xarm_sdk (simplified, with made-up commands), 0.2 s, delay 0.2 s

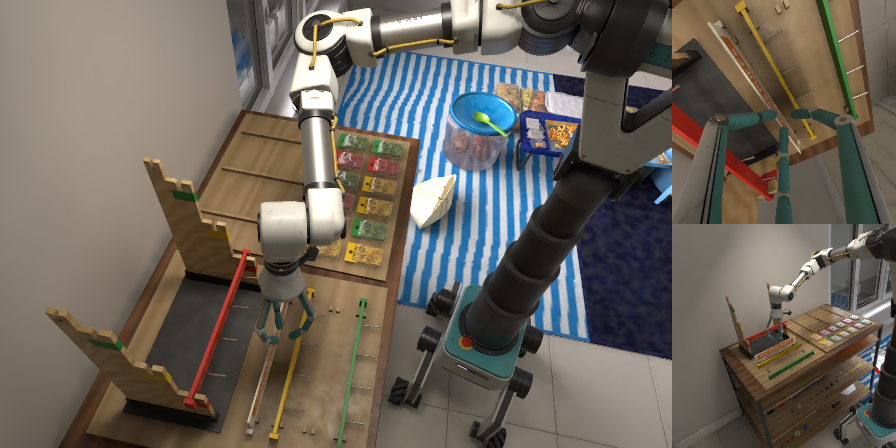R 535 -443 147, 17 4 -98, 67 73 15, 25, tips 0 -19 199, 17 9 200, -16 9 199. Base. Camera 863 -194 1020, -57 -25 -79, -45 89 4
arm.set_servo_cartesian([535.1, -442.9, 146.7, 171.5, 5.3, 136.6])
arm.set_gripper_position(119)
arm.move_thumb(0.0, -18.9, 199.0)
arm.move_index(16.5, 9.2, 199.6)
arm.move_middle(-15.8, 9.0, 199.0)
base.move(0.0, 0.0, 0.0)

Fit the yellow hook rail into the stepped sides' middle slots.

arm.set_servo_cartesian([532.0, -425.9, 69.5, 171.1, 4.9, 135.7])
arm.set_gripper_position(120)
arm.move_thumb(0.0, -19.0, 199.0)
arm.move_index(17.0, 9.7, 199.6)
base.move(-0.1, 0.1, 0.0)
